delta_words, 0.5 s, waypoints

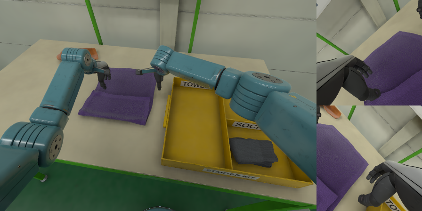R 6 489 517, 0 100 -1, 3 1 100, 46, tips 15 16 124, 21 78 125, 4 77 125. L -243 489 524, 0 100 -1, -3 -1 -100, 46, tips 15 -16 125, 21 -77 126, 4 -77 126. Base. Head -5 52. Camera 554, 0 79 62, 100 0 0

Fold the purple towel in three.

R right 68 up 3 away 31 tipnear 1 ccw 6t500500500i500500500m500499500 L right 67 up 4 away 2 tipnear 1 ccw 6 close 1t500500500i500500500m500500500 B500500500 E501500
